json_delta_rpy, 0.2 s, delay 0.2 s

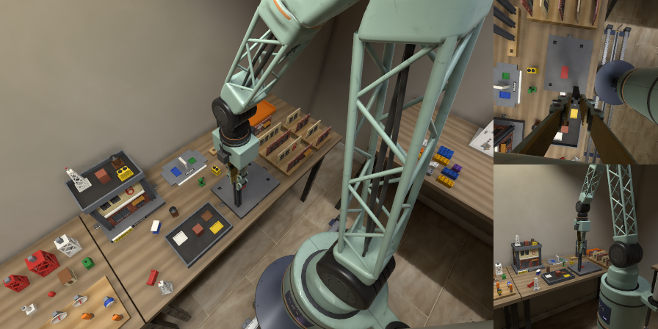R 106 -433 190, 0 0 -100, -19 98 0, 21. Base. Camera 343 -22 930, -33 -49 -80, -83 55 1

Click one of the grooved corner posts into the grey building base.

{"arm": {"position": {"x": 0.0, "y": 0.1, "z": -4.2}, "rotation": {"roll": 0.0, "pitch": -0.1, "yaw": 0.5}, "grip": 0.00}}
